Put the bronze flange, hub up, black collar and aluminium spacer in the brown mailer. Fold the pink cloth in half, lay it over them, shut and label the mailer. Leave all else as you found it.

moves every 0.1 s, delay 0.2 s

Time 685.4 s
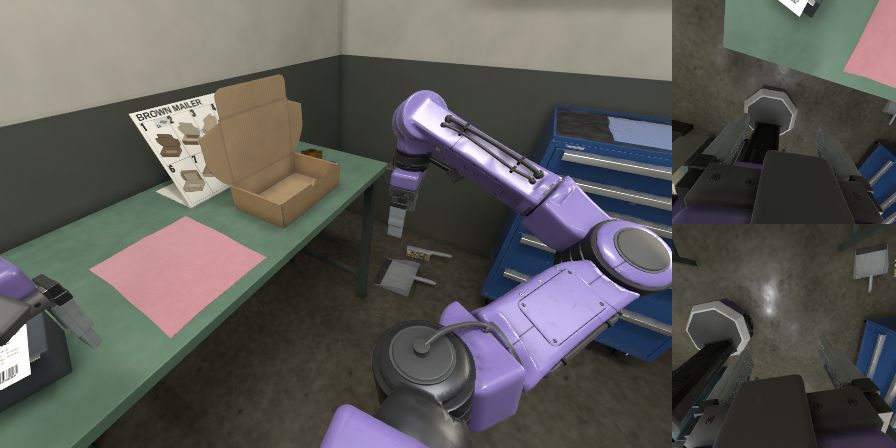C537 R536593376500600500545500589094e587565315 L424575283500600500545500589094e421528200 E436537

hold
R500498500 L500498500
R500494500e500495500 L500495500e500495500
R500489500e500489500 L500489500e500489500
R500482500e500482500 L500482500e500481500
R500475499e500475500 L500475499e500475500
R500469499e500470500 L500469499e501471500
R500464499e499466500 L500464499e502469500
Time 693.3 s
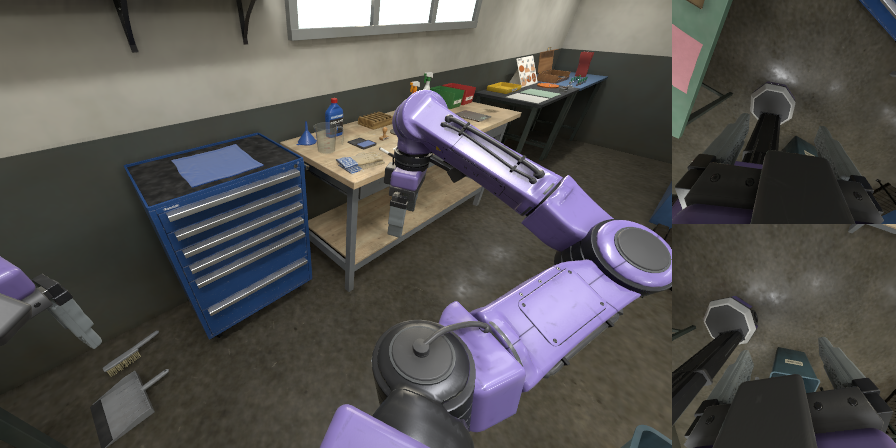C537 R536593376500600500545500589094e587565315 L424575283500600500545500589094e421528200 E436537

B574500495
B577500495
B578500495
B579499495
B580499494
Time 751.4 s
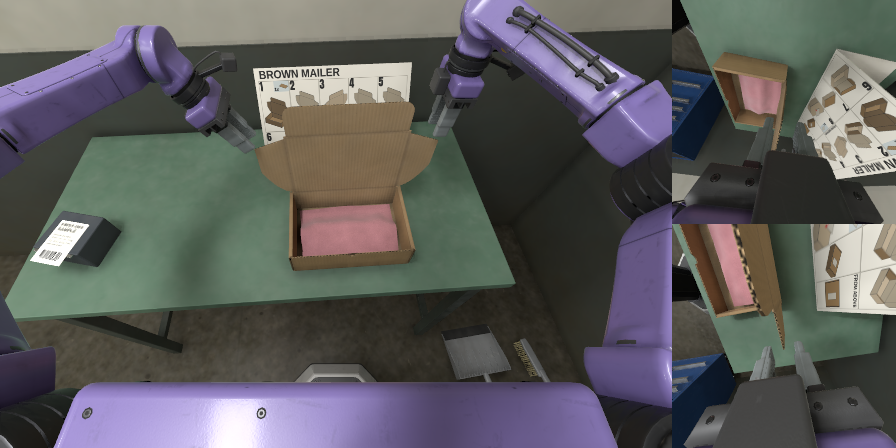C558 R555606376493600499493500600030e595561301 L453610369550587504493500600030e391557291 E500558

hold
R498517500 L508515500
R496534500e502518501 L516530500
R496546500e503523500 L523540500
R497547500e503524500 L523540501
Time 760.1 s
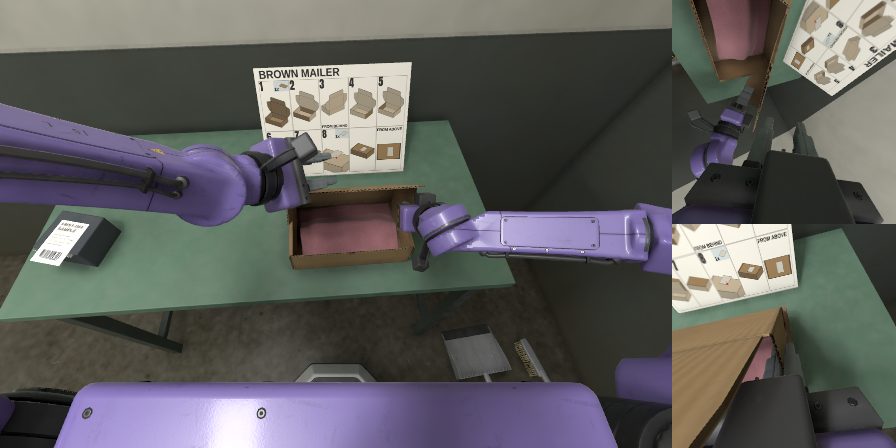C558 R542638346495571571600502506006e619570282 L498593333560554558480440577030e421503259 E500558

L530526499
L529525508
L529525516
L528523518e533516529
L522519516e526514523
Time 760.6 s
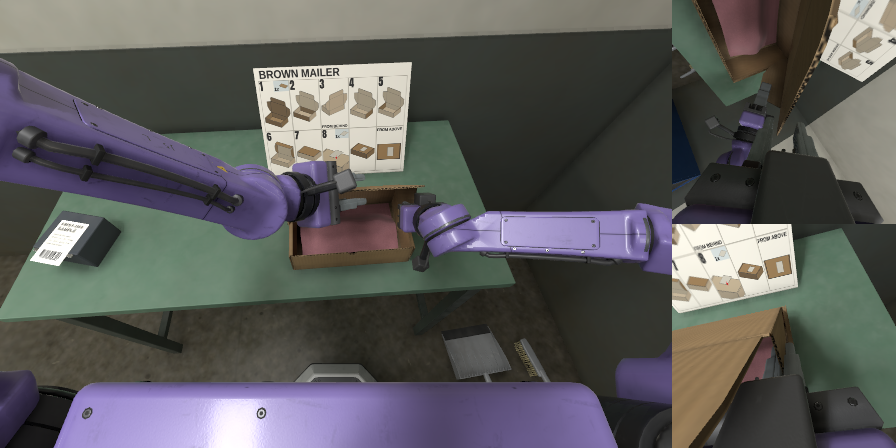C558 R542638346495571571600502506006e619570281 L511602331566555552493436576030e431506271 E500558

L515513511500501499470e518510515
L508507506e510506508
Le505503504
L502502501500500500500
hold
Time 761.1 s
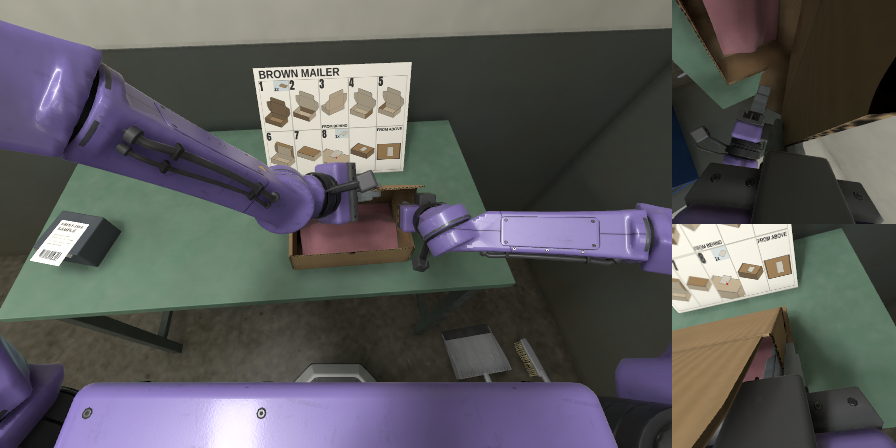C558 R542638346495571571600502506006e619570282 L518608336567554551494436577006e440511279 E500558

hold
hold
R500502498498500499518
hold
R500503497
R502502497
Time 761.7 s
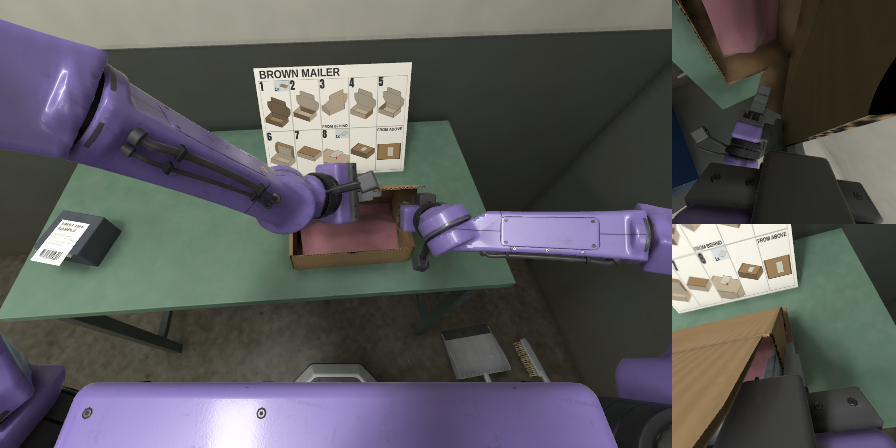C558 R542638346495571571600502506009e619570282 L519608336567554551494436576006e441511279 E500558

R503506487499499500500
R504510475500498500500
R504513465500498499500
R508515462499497500500
R523515473496494503500
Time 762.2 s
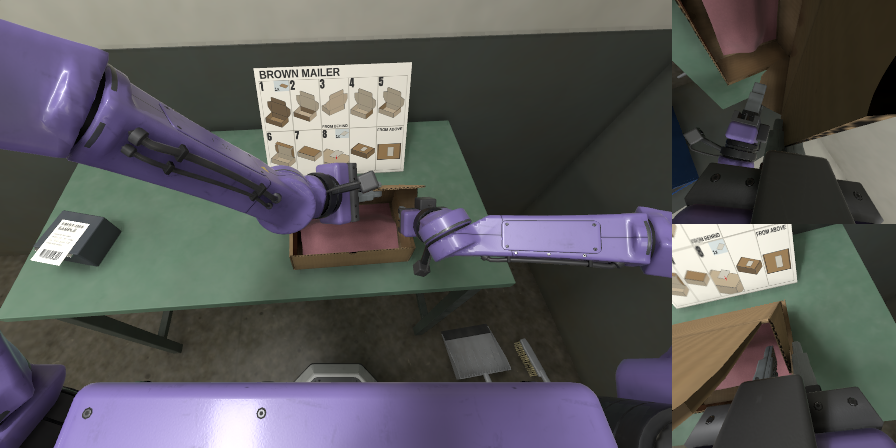C558 R542639343495572569600501506024e620570281 L519608336567554551494436576006e442511279 E500558

R541515488493490507500 L502502502501500500500
R553514507489486511500 L502503500507500501500
R553511523488483514500 L502505499514500501500
R541506537488482516500 L502506498519500502500e537501494
R528502547489482516500 L502507498520500502500e535505498
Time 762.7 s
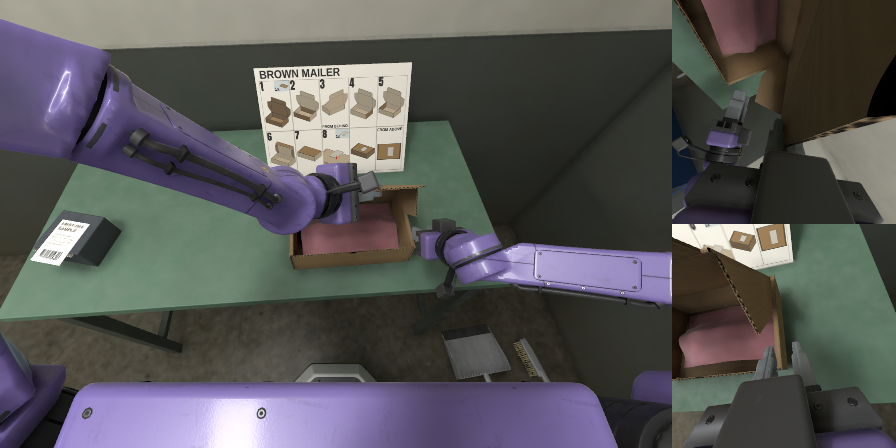C558 R552645334486575564599506515024e629572264 L519608336567553552494435575006e443510279 E500558

R515498555490483515500e491491528 L502507499521500502500e531509503
R504496562491484514500e483495545 L500507499522500502500e529513507
R496495557493486513500 L500507499521500502500e516516516
R493495540495490510500 Le491518527
R493497521 Le466520535
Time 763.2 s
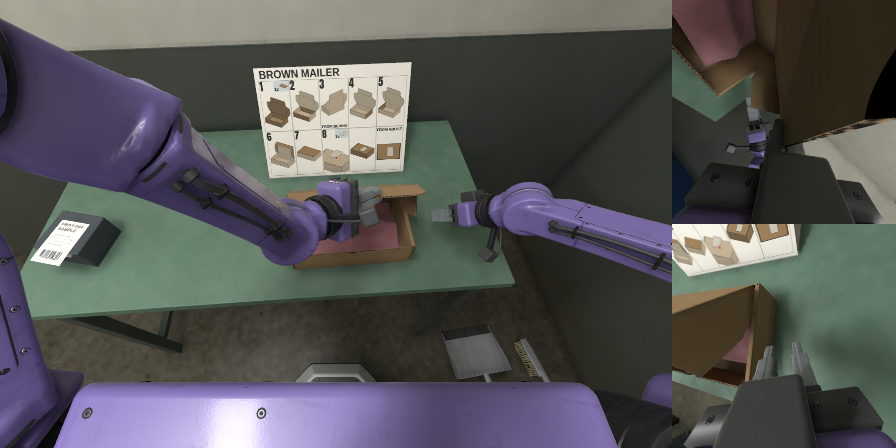C558 R563647350459579545590527534024e629570262 L519609335566540564495418557006e454512277 E500558

L500502502504500500500e449523539
L500501502e442529539
Le440534537
Le440539534
L500500502e442544530
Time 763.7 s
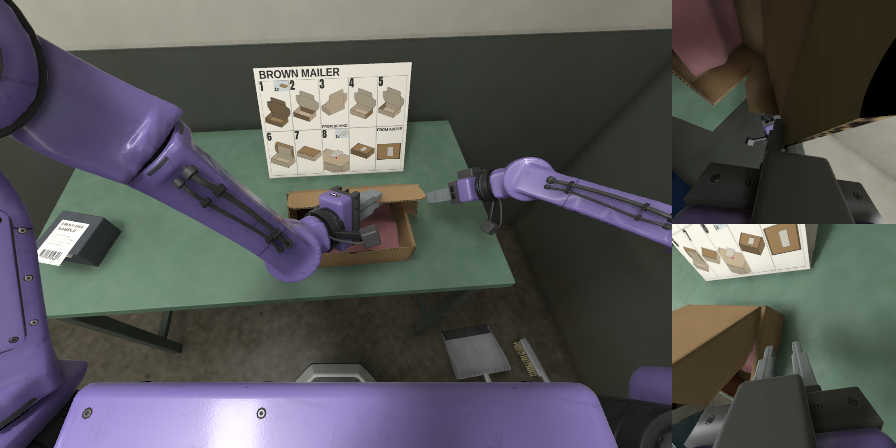C558 R561646360449577538584536540024e626570271 L519611334565533568497411546006e445518288 E500558

R500500500500500500476 Le445548526
R496500512498497502500 L500501502505501500500e460544521
R488499531495493505500 L500503502513501500500
R477499548493489509500 L500506501520501501500
R466499557491486512500 L500507501524501501500
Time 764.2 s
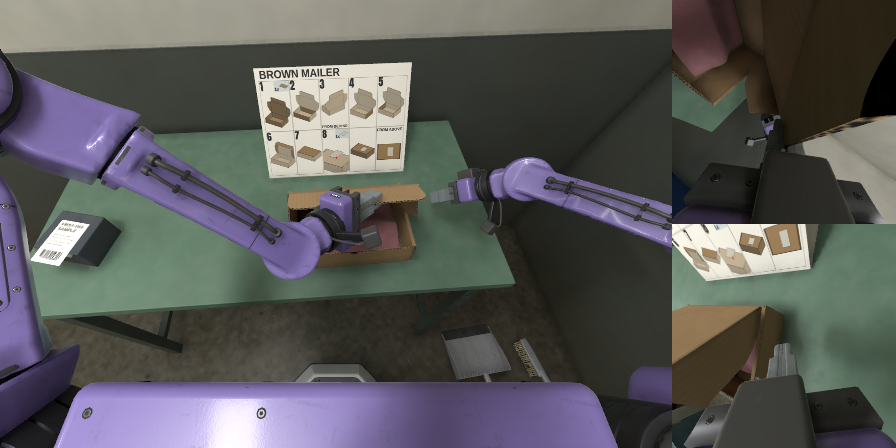C558 R561646360448577537584537540000e626570271 L519611334565533569496411546006e425533299 E500558

R456500556491485514500 L500508501526501502500
R448501552490484515500 L500509501526501502500
R443504540491485514500 L500508501525501502500
R440508528491485514500 L500508501524501502500
R441511515492487512500 L500507502523500502500
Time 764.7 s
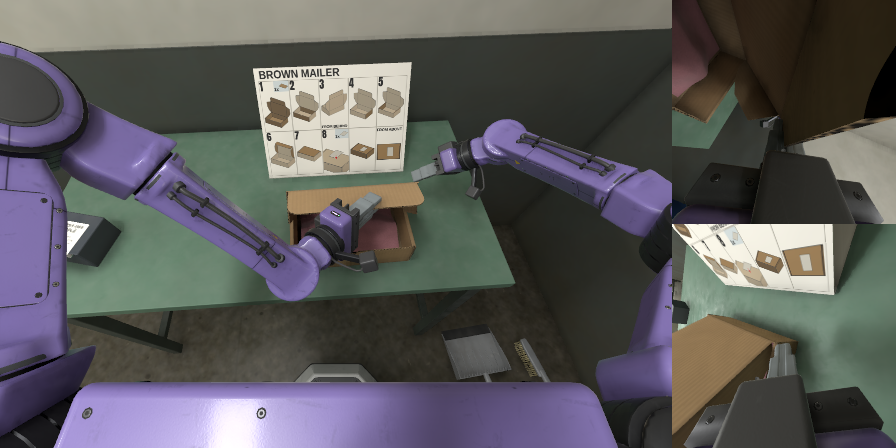C558 R550646379434572519570552548000e608578293 L519613334564514575499402520006e430541304 E500558

R446513504493489511500 L500507502523500501500
R452514495495491509500 L500507502523500501500
R460515488496493507500e436523505 L500507502524500501500
R466515484496494505500e456517500 L500507503525500502500
R469517484497496504500e481513498 L500507503525500502500
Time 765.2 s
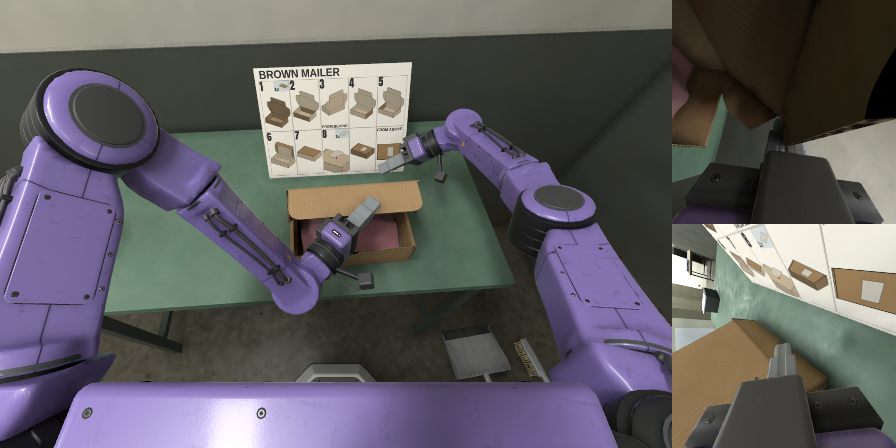C558 R531649385422562500553567552000e575590306 L519615334564495576501400493006e441549307 E500558

R472518485e505508496 L500507504526500502500
R480514487e523504495 L500507504526500502500
R489508488500500500500 L500509504524501502500
L501517500512501500500
L501525495499501499500
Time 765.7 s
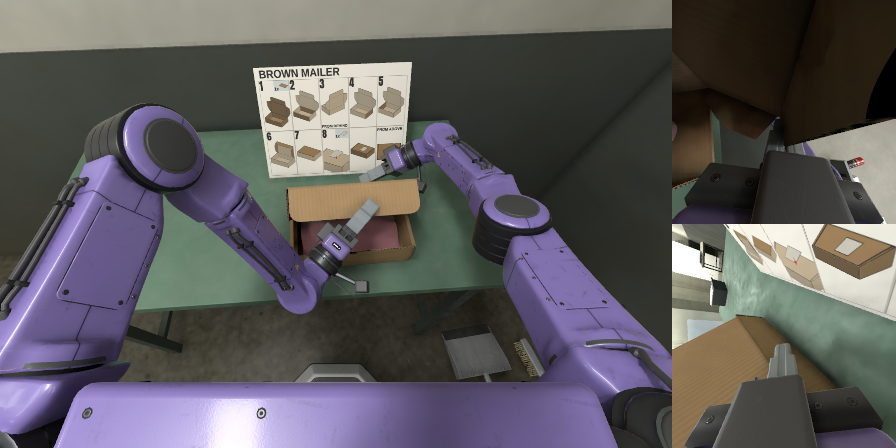C558 R517656380418557492545572552000e567595306 L519618335565471570504409459006e448559309 E500558

L501524494492500499500
hold
L500512503
hold
hold
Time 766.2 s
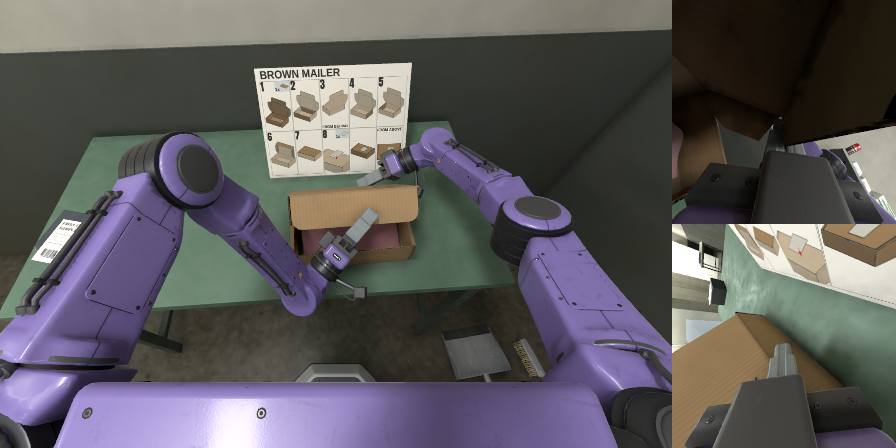C558 R516657379418557493546572553000e574595306 L519624334566465567503413451007e450568311 E500558

hold
L499514507487499500521
L499521508479499500532
L499527509471499500500
R501501500 L500523505470500499507
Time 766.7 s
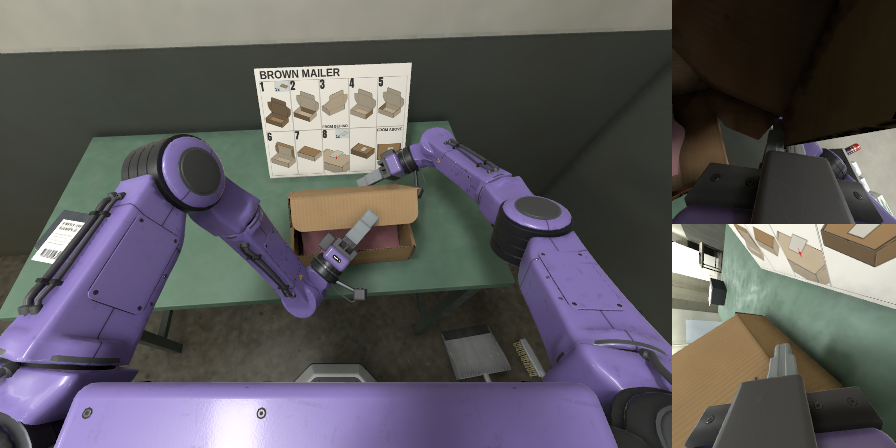C558 R516657379418557493546572553000e574595306 L519625334566465567502412452007e450569311 E500558

L500519501470500499500
L500516500470499498500
L500514498470499499500
R500501500 L501514496470499498504
L500512495470500498500
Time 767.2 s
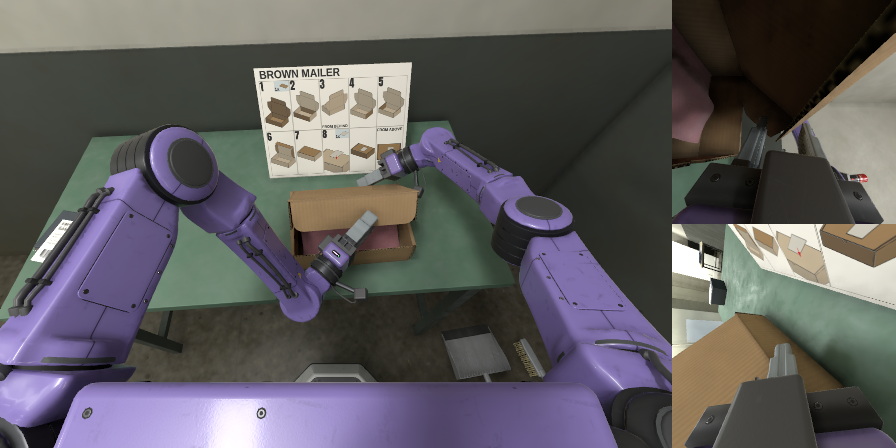C558 R516657378418557493546572553000e574595305 L519633335565488575500401484045e448565310 E500558

R500500500 L500510492471500498500
R500494503 L500504491472500498500
R500486506500500499500 L501499487474500498500
R504470510501500493500 L501494485475500498500
R508456510502500486500 L501492485477500498500
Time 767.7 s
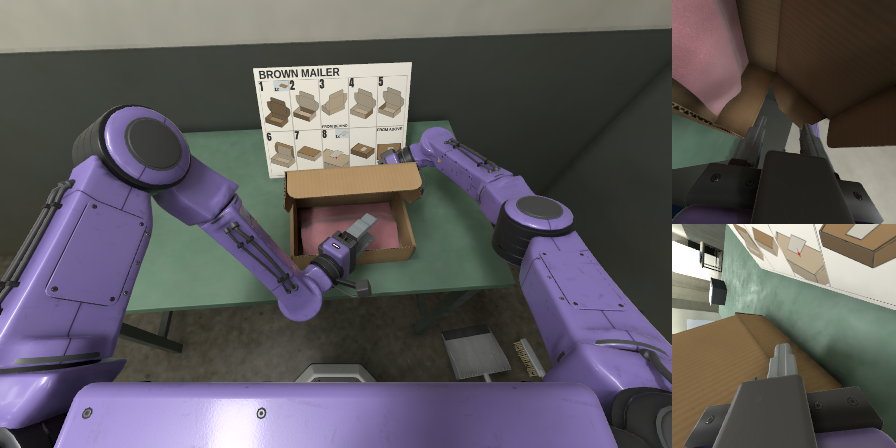C558 R516656378418557492546572552000e574595305 L519637333565515575498402521049e441559309 E500558

R510447501503499480500 L500493488483500499500
R508444489503500477500
R505446475503500477500
R501450465502500477500
R498454459502500478500e527441487
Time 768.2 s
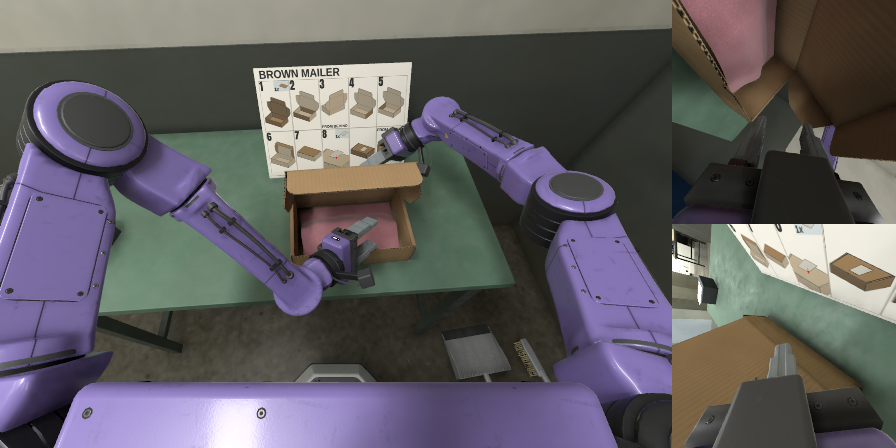C558 R518642380429570494557562554000e582581306 L519635328565533569496411546049e434552308 E500558

R496459456501499479500 L500500500
R495466457501499481500
R496473459501499482500
R498482464501500483500
R500490469501500484500
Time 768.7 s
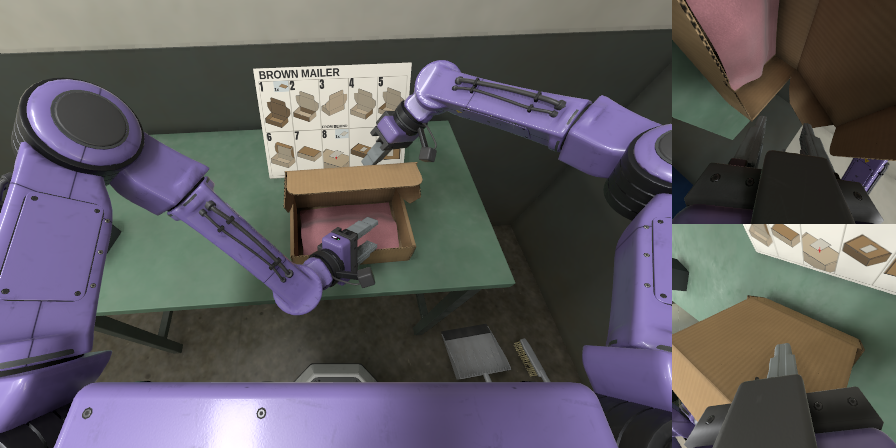C558 R517625366451587496572542556000e592559302 L519635328565533568496412547049e434551308 E500558

R500499473501500488500
R501506476500499493500
R501511477
R502515478e509503496 L500501499499500500500
R502519477e510505496 L501506497496500500500
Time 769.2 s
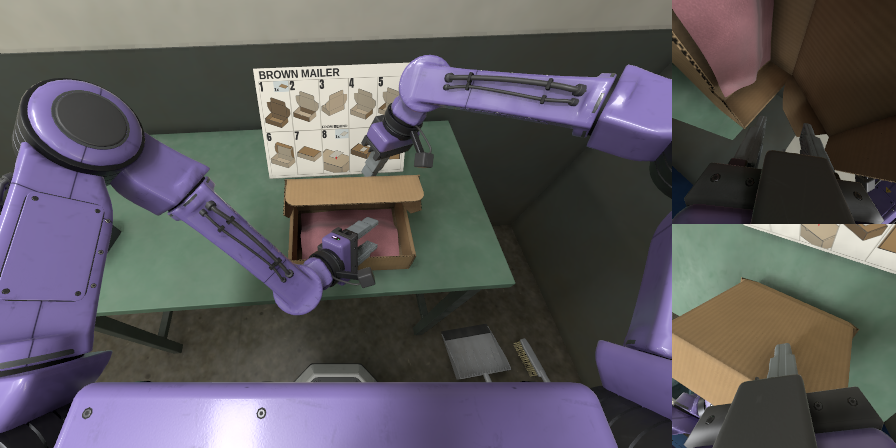C558 R517620355468595499578527556000e592547299 L519635328565533568496412547049e434551308 E500558

R502523477e510507497 L501513494492500499500
R501527477 L501520491490500499500
R501530479 L501525490490500499500
R501533479 L501529491492500499500
R502534480 L501529492494501500500
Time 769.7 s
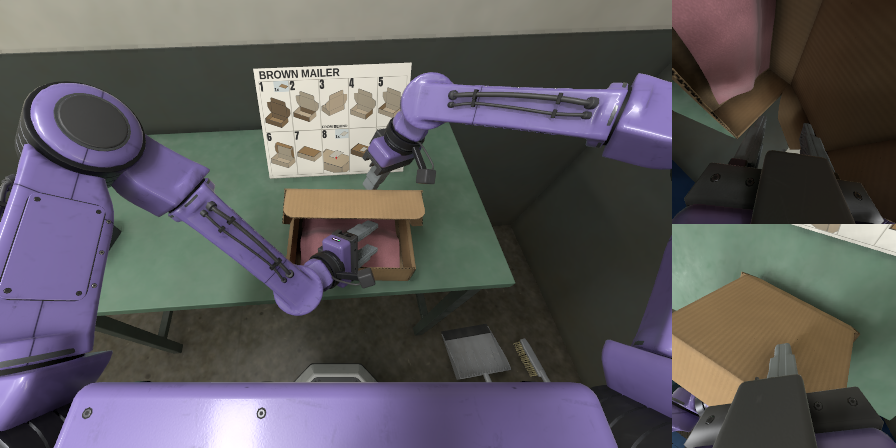C558 R518623348468595499578527556000e596547297 L520638327565537566495415552049e433553309 E500558

R502531483 L500522495496501500500
L500512497
R501522492
hold
hold
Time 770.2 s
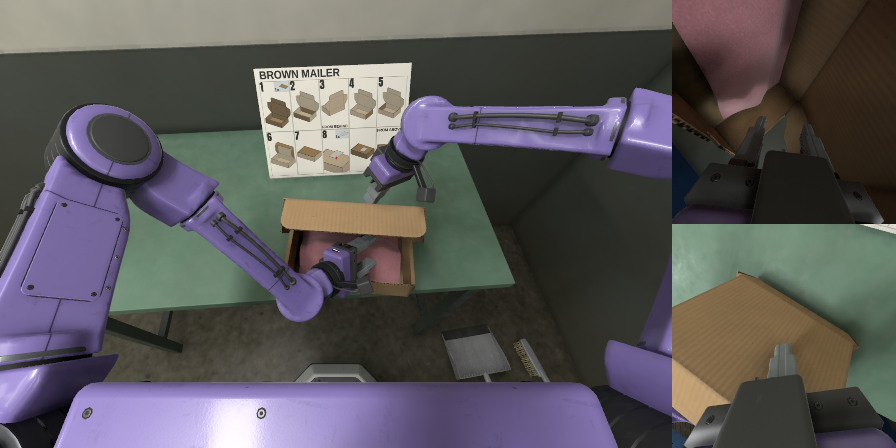C558 R518629343467595499578528556000e598548296 L520647324566541563495419558049e434560310 E500558

hold
hold
L500500500
L499500498500500500460
L497499493500500500460
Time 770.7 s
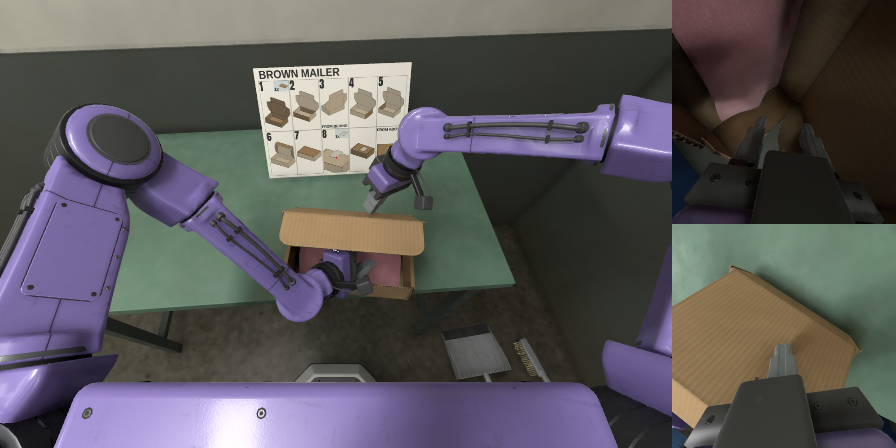C558 R518633341469595497578527556000e598549296 L520647323566542562496419559049e434559310 E500558

L495497485500500500472
L493496477
L493495471
L493496466
L493498462
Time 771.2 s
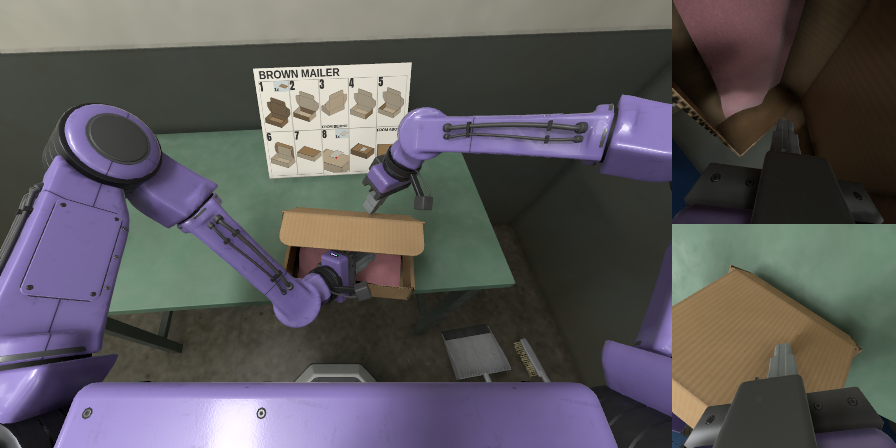C558 R518633342469595497578527557000e597549296 L519646320566542562495419559000e434559309 E500558

L492501460
L491505460e519513501
L492510463
L493516468
L496524477
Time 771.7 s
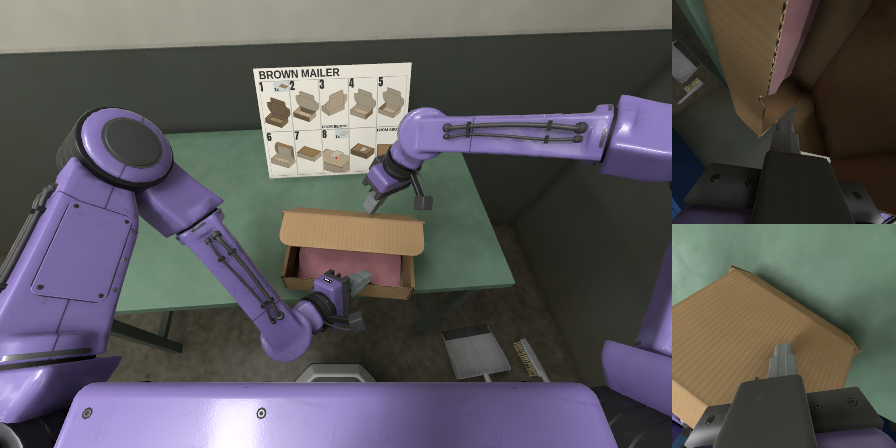C558 R518633342469595497578527557000e597549297 L516646306566542562496419559000e437561310 E500558

L499529486
L501529495
L502525502
L502516509
R499500500 L501509515
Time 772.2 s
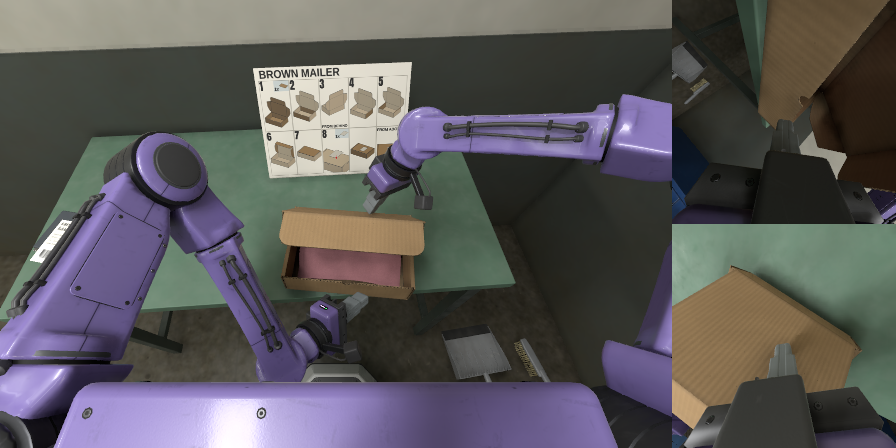C558 R518633342469595497578527557000e597549296 L514654298566542563495419559000e444570310 E500558

R499497502 L502503519
R498494503 L503501521
R497491505 L504500522
R497490505 L504500523
R498491505 L504500525500499500500
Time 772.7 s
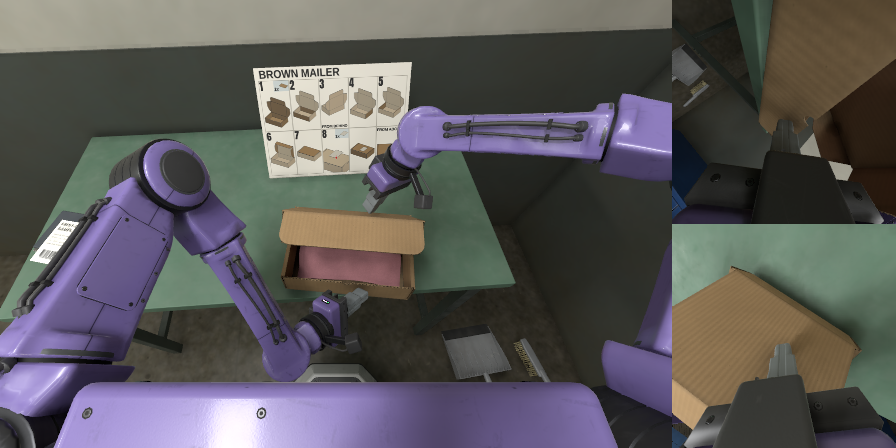C558 R518632342469595497578527557000e597549297 L515658302566542562496419559000e443572310 E500558

R499492504 L504499523
R499495503 L502497513
L501494501
L500491491
L500490487
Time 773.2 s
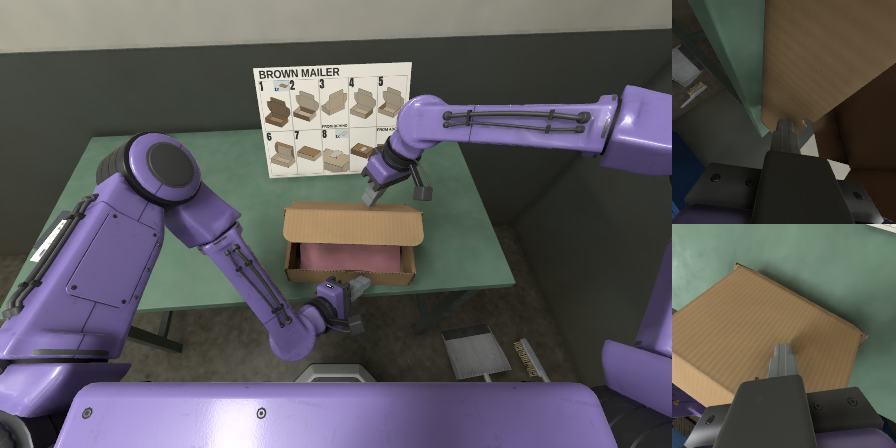C558 R517629344469595498578527557000e596547297 L517658309566542562496420559000e441569310 E500558

L500493487
hold
hold
hold
hold
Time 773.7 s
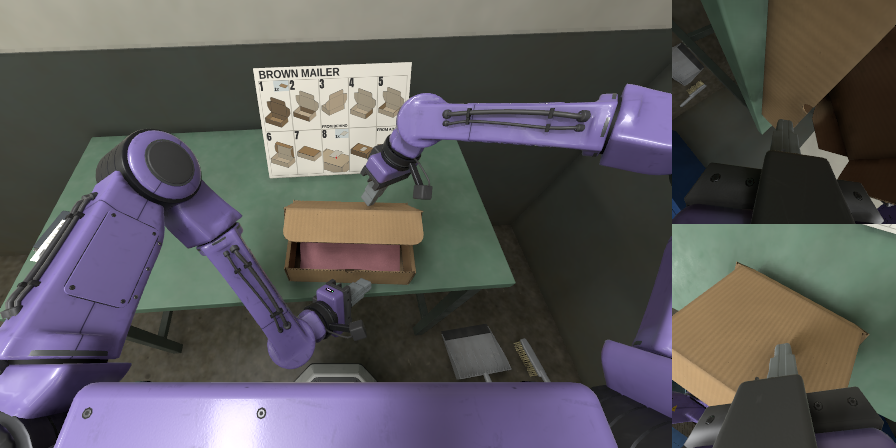C558 R517628344469595497578527557000e596547297 L517655306566542563495419559000e442568310 E500558

L491491501507500500500
L481480503515500500500
L473465503523500501500
L470453501529499502530
L474442500532498502500
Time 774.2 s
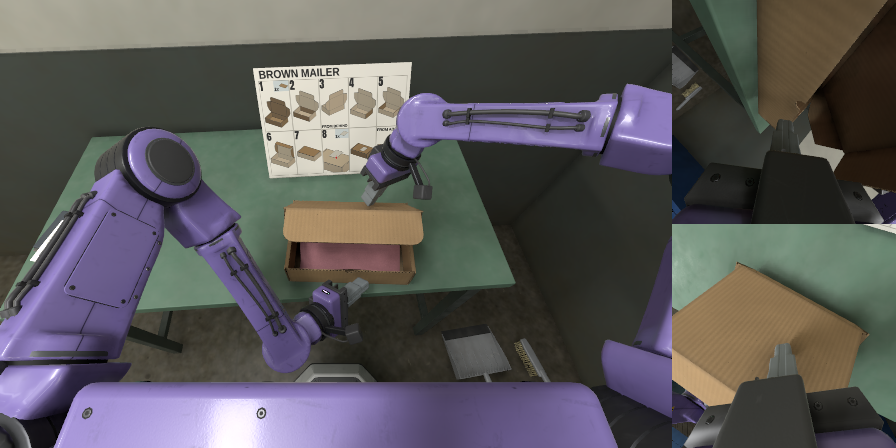C558 R517628344469595497578527557000e596547297 L514652306566537566495415552000e442568310 E500558

L478437500533497503500
L485438503530496503500
L491442505527495503500
L495449506523495502500
L499457508519495502500
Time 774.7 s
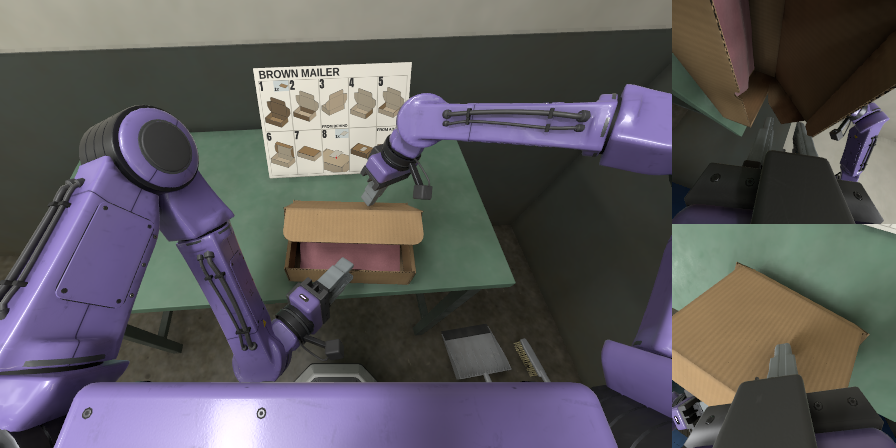C558 R517628344469595497578527557000e596547297 L505631307563511576498401516030e445559309 E500558

L507470515
L515482524507498500500
L521491531
L523495532
L519497526
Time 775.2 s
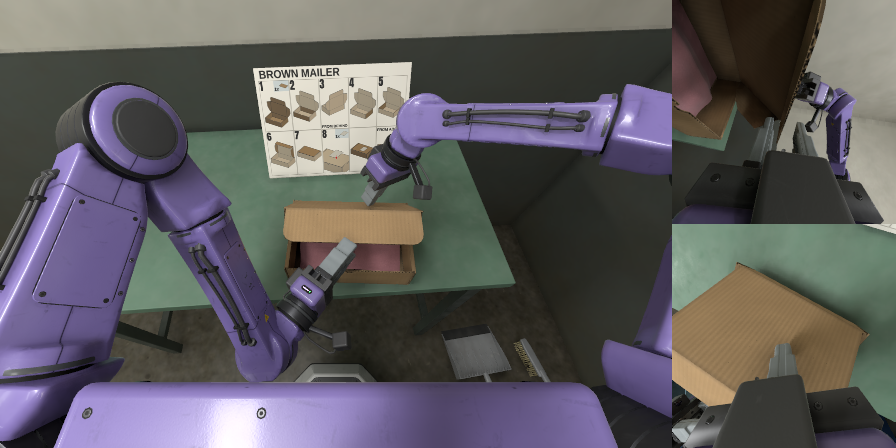C558 R517628344469595497578527557000e596547297 L507618312560497580500400497030e445551308 E500558

L514498518500500500470
L508499510
hold
R500500499 L502500502
hold
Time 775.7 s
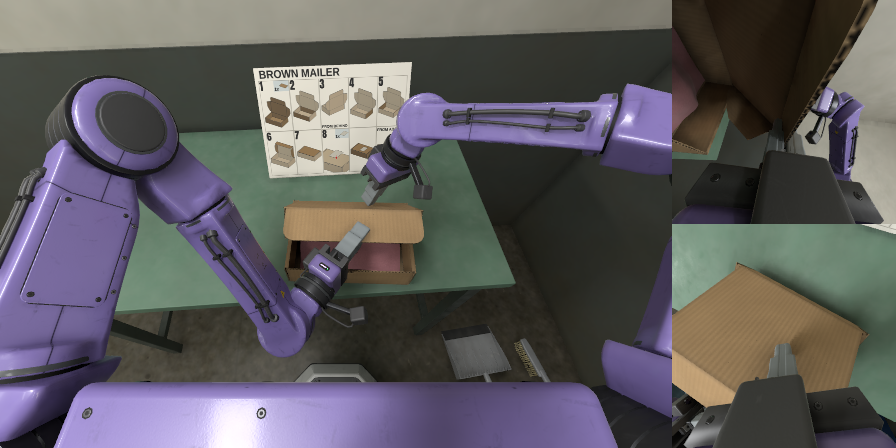C558 R517628344469595498578527557000e596547297 L513617320559496580500400496006e444550307 E500558

hold
R500492504
R500487510500500499500
R498494521499497494500
R496509532498494489500e463509521
R493526540497492486500
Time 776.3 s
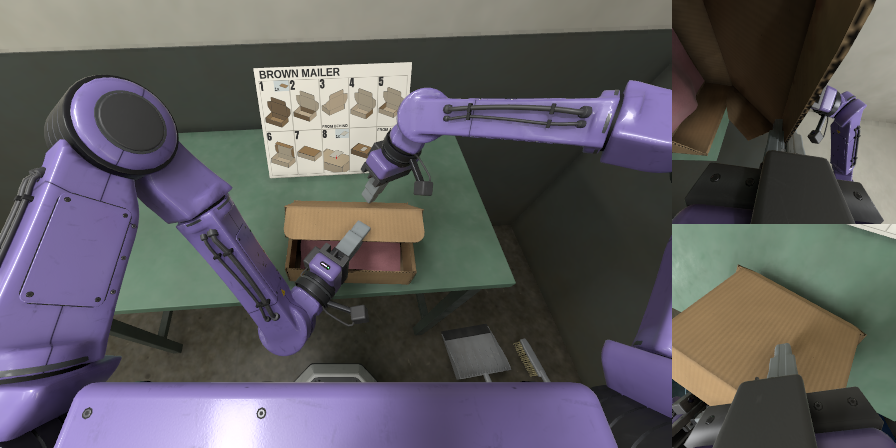C558 R517626346470595498578526557000e596547297 L513617320559496580500400496006e444550307 E500558

R491536544497492487500
R490541544497493488500
R490542542498494489500
R490540536498495490500
R490538529499495491500 L501501500501501500500
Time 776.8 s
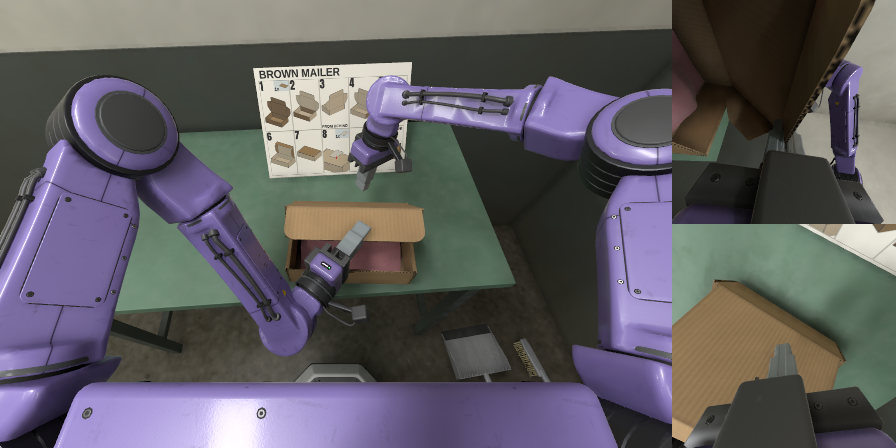C558 R515636360485599491576517563000e579553306 L513617320559496581500400496006e444550307 E500558

R492535520499495492500 L501502501507501500500
R494532511499495492500 L501503503515501500500
R496527503 L501505504521501499500e520525504
R498523497 L501505505524501499500e507536507
R499520494 L502505505525501499500e491545509
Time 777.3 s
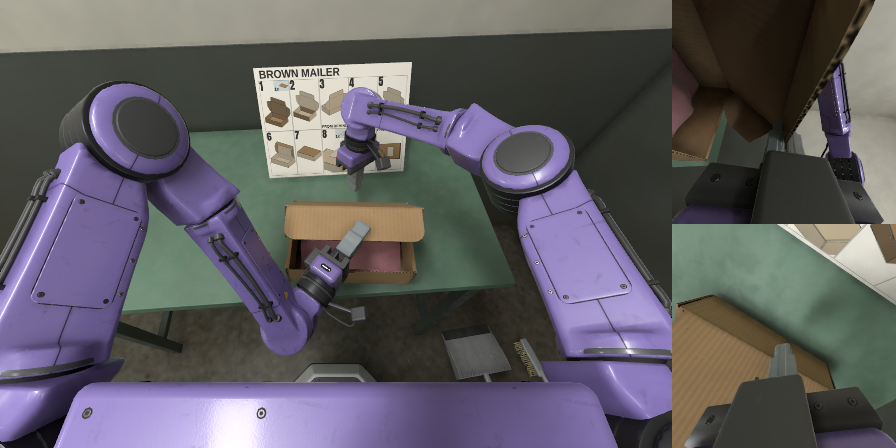C558 R511649369497599488573511567000e559567310 L513617321559489580500401487006e446551307 E500558

R500518492 L502505505526501499500e478550509
R500513491e508503501 L501505506526500499500e472552506
R501508491 L501505506525500500500e470549503
R501503493 L500504504519500500500
hold
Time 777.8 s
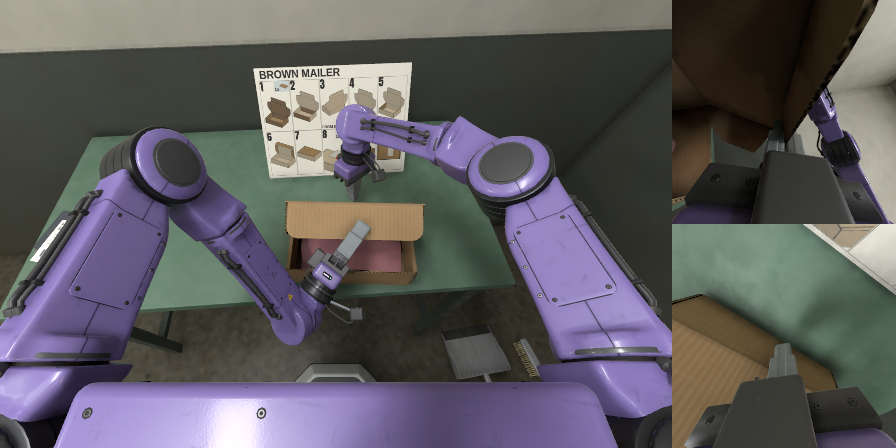C558 R511656367500599488573509568000e556571310 L514619323559466573499409459006e444567310 E500558

hold
hold
hold
R499500499
hold
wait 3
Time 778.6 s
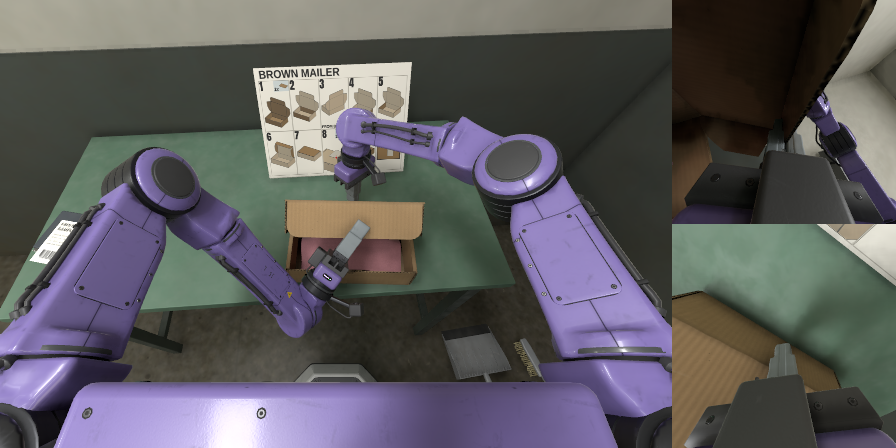C558 R511657366499599488573509568000e558571310 L513620324559455567498416445006e439576310 E500558

hold
L499512497494500500500
L499524494487500500522
L499532494479500501500
L500535498474500501530
L501529501473500501500
L501524502472500501506
L501519501472500501500
